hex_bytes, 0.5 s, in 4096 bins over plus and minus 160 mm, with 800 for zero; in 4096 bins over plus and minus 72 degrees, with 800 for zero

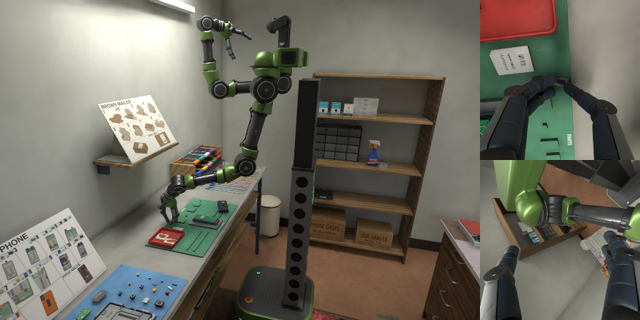R 4 -68 1811, 66 71 25, -62 70 -35, 126, tips 0 -75 146, 12 74 147, -12 74 147. L -357 815 1423, 0 100 0, -88 0 47, 10, tips 0 14 145, 12 -13 146, -12 -13 146. Base. Camera 1694, 1 31 95, 100 -2 0

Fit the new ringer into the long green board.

8008008008008008000008008008008008008008008008007FB7FE80D800800800FD48007C6801800846803800843802800800800
